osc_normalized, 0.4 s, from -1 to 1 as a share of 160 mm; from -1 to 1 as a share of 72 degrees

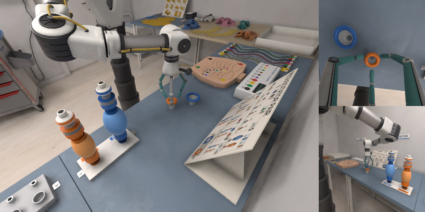R 468 -33 64, 0 0 -100, -39 -92 0, 60, tips 0 -37 199, 31 18 199, -32 18 199. Base. Camera 844 -484 540, -54 52 -67, 73 68 -6

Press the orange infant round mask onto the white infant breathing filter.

[-0.002, -0.002, -0.050, 0.000, 0.000, 0.000, 0.59, 0.000, 0.024, 0.011, -0.005, -0.004, 0.011, -0.001, 0.000, 0.011, 0.000, 0.000, 0.000]
